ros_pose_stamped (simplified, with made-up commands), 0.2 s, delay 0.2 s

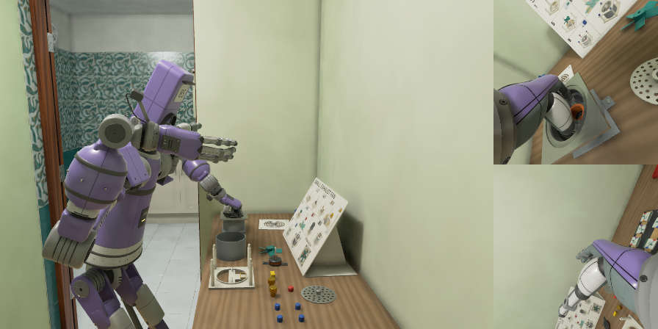R 426 -343 1380, 43 90 2, 84 -40 -36, 96, tips 15 -12 123, 21 106 124, 4 106 125, -13 107 122. L 272 445 903, -1 19 -98, -97 -24 -4, 18, tips 14 -23 124, 15 -68 125, 6 -45 63, -10 -43 55. Base. Camera 688 -1183 1455, -21 96 -16, 98 21 -1
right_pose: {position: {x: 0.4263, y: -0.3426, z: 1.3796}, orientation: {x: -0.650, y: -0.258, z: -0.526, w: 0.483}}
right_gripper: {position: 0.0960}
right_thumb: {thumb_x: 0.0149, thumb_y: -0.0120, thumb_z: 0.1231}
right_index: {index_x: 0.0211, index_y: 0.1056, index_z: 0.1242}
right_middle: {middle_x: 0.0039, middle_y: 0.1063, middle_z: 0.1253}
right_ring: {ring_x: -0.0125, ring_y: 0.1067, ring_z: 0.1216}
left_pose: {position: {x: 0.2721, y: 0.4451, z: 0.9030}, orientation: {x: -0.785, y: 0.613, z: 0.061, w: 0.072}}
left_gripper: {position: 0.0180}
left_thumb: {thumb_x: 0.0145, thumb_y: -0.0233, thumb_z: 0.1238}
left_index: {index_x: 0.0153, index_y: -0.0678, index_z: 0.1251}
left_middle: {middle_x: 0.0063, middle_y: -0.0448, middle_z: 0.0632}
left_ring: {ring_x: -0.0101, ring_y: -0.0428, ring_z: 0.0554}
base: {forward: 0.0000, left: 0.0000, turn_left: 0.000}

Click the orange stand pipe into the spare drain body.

right_pose: {position: {x: 0.4264, y: -0.3427, z: 1.3796}, orientation: {x: -0.650, y: -0.258, z: -0.526, w: 0.483}}
left_pose: {position: {x: 0.2701, y: 0.4501, z: 0.9010}, orientation: {x: -0.788, y: 0.614, z: 0.013, w: 0.032}}
left_gripper: {position: 0.0025}
left_thumb: {thumb_x: 0.0157, thumb_y: -0.0393, thumb_z: 0.1199}
left_index: {index_x: 0.0177, index_y: -0.0510, index_z: 0.1202}
left_middle: {middle_x: 0.0063, middle_y: -0.0448, middle_z: 0.0631}
left_ring: {ring_x: -0.0101, ring_y: -0.0419, ring_z: 0.0562}
base: {forward: 0.0000, left: 0.0001, turn_left: 0.000}
